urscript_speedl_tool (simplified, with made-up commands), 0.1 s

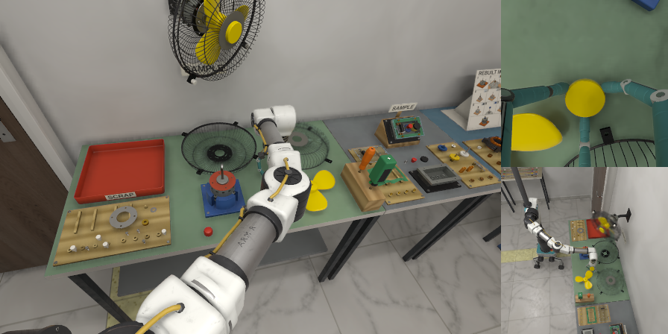R 133 785 702, 0 100 0, -18 0 98, 50, tips 0 -30 199, 28 17 200, -27 16 199. Base. Camera 1601, 4 72 69, 100 -6 0

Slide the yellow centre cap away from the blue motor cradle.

speedl(in_tool([0.000, 0.000, 0.000, 0.00, 0.00, 0.00]), a=5)
rq_move(203)
set_thumb([0.000, 0.000, 0.000])
set_index([0.000, 0.000, 0.000])
set_middle([0.000, 0.000, 0.000])
set_base([0.000, 0.000, 0.00])
